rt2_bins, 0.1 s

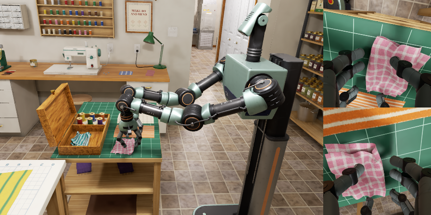R 619 -47 909, -11 15 -98, -98 16 13, 39, tips 0 -29 146, 12 28 146, -12 28 147. L 626 43 906, -9 -8 -99, 99 10 -10, 39, tips 0 29 146, 12 -28 147, -12 -28 146. Base. Camera 570 1143 1582, -8 -92 -40, -100 7 3

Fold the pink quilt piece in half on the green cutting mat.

0 130 128 128 128 128 128 174 128 128 128 128 128 128 128 128 128 130 128 128 128 128 128 175 128 128 128 128 128 128 128 128 128 127 128 128
